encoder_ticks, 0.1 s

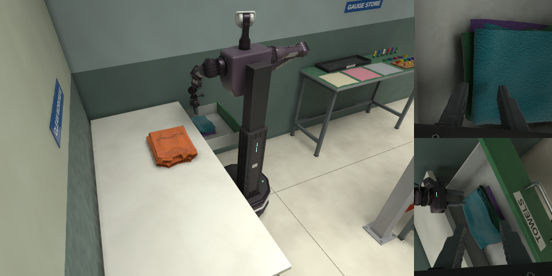R joints 60 89 -110 132 -7 -4 -39, 349 -171 943, 41 62 -67, -38 -55 -74, 40. L joints 67 -3 -139 24 -60 38 -141, 503 156 749, -30 3 -95, -95 4 30, 35. Torso joints 819. Base. Camera -1276 917 1921, 72 -35 -60, -45 -89 -3
2733,3066,799,3549,1973,2002,1608,40,2805,2012,469,2325,1366,2484,442,35,819,0,0,2048

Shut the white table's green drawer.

2733,3066,799,3549,1973,2002,1608,40,2807,2016,477,2333,1365,2476,442,35,819,0,0,2048
